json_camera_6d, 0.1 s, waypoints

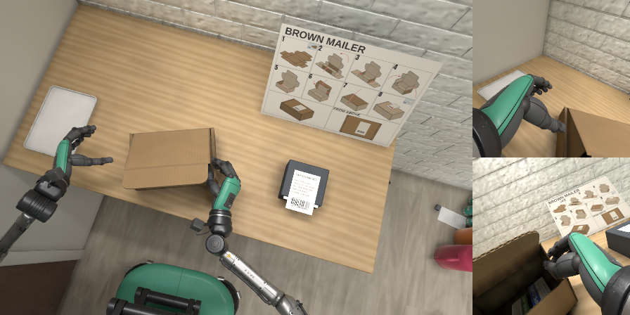R -68 20 938, -47 -68 56, 76 -64 -14, 1, tips 19 40 124, 21 59 127, 4 52 124, -12 48 121, -27 50 110. L -368 -34 900, 63 -25 74, 53 83 -17, 85, tips 15 3 125, 21 -97 126, 4 -97 126, -12 -97 121, -28 -97 106. Base. Camera 1874, 0 -25 -97
{"right": {"position": [-0.068, 0.020, 0.938], "rotation": [-0.455, -0.361, -0.814, 0.756, -0.640, -0.138], "gripper": 0.001, "thumb": [0.019, 0.040, 0.124], "index": [0.021, 0.059, 0.127], "middle": [0.004, 0.052, 0.124], "ring": [-0.012, 0.048, 0.121], "little": [-0.027, 0.050, 0.110]}, "left": {"position": [-0.368, -0.034, 0.900], "rotation": [0.569, -0.502, -0.652, 0.531, 0.829, -0.174], "gripper": 0.085, "thumb": [0.015, 0.003, 0.125], "index": [0.021, -0.097, 0.126], "middle": [0.004, -0.097, 0.126], "ring": [-0.012, -0.097, 0.121], "little": [-0.028, -0.097, 0.106]}, "base": [0.000, 0.000, 0.000]}

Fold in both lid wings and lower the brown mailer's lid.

{"right": {"position": [-0.068, 0.020, 0.940], "rotation": [-0.458, -0.364, -0.811, 0.751, -0.646, -0.134], "gripper": 0.000, "thumb": [0.016, 0.048, 0.121], "index": [0.020, 0.050, 0.124], "middle": [0.004, 0.051, 0.124], "ring": [-0.012, 0.048, 0.121], "little": [-0.027, 0.051, 0.109]}, "left": {"position": [-0.355, -0.052, 0.904], "rotation": [0.606, -0.454, -0.653, 0.318, 0.891, -0.324], "gripper": 0.085, "thumb": [0.015, 0.003, 0.125], "index": [0.021, -0.097, 0.126], "middle": [0.004, -0.097, 0.126], "ring": [-0.012, -0.097, 0.121], "little": [-0.028, -0.098, 0.106]}, "base": [0.000, 0.000, 0.000]}
